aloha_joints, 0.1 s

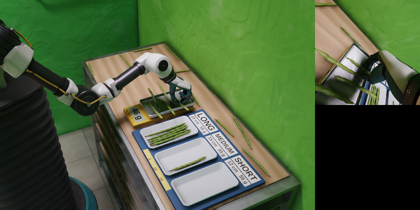R joints 30 19 74 0 -74 13, 560 -437 64, -12 -13 -98, 93 -37 -7, 20, tips 15 30 125, 24 64 125, 7 64 126, -10 40 66, -22 39 59. Torso joints 428. Base. Camera -278 -1133 966, 54 54 -65, 70 -71 0
[0.522, 0.330, 1.287, -0.004, -1.296, 0.226, 0.20, 0.015, 0.030, 0.125, 0.024, 0.064, 0.125, 0.007, 0.064, 0.126, -0.010, 0.040, 0.066, -0.022, 0.039, 0.059, 0.428, 0.000, 0.000, 0.000]

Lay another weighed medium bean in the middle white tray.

[0.522, 0.330, 1.287, -0.004, -1.295, 0.226, 0.12, 0.015, 0.037, 0.125, 0.024, 0.059, 0.125, 0.007, 0.058, 0.126, -0.010, 0.040, 0.066, -0.021, 0.039, 0.058, 0.428, 0.000, 0.000, 0.000]
